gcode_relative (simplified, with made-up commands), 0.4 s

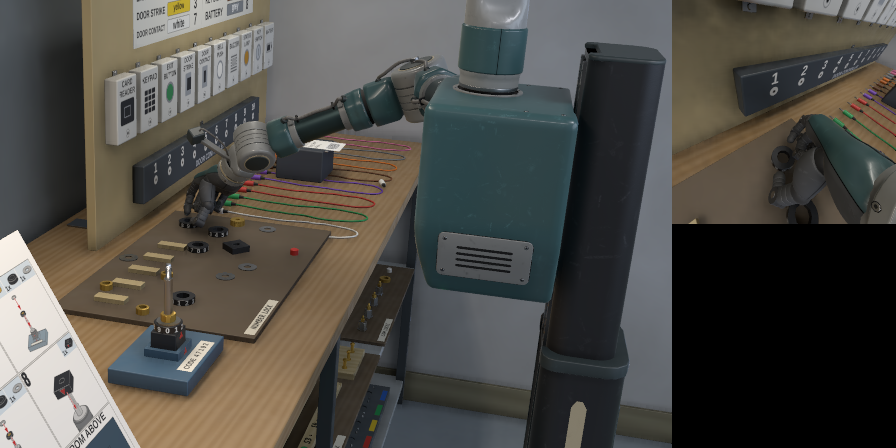R 602 -514 17, 36 22 -90, 51 -86 0, 30, tips 16 16 107, 16 78 108, 7 44 74, -10 40 66, -21 39 59. Base. Camera 16 1088 605, 17 -93 -32, -98 -20 6

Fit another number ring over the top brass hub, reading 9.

G91 G1 X1.6 Y-1.1 Z-9.1
